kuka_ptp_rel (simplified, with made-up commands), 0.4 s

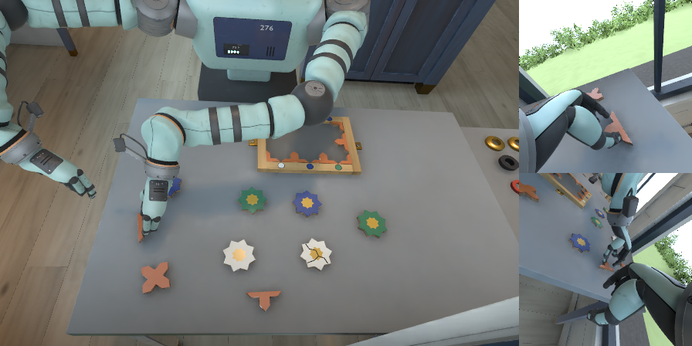R joints 72 93 -61 96 147 -69 -35, 517 -350 922, 0 0 -100, 42 91 0, 28, tips 13 11 104, 13 68 105, 5 36 62. L joints 101 3 -74 64 68 -86 136, 571 -218 887, 10 -40 -91, -97 -25 0, 18, tips 12 -18 104, 13 -61 105, 6 -36 62. Torso joints 167. Base. Camera 843 -24 1482, -56 7 -83, 1 100 7

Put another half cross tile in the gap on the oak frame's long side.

R: PTP_REL {A1 0.14, A2 -0.17, A3 0.01, A4 0.24, A5 -0.33, A6 0.16, A7 0.42}
R: GRIP(28.2)
L: PTP_REL {A1 -0.12, A2 0.42, A3 0.03, A4 0.59, A5 0.03, A6 -0.19, A7 0.14}
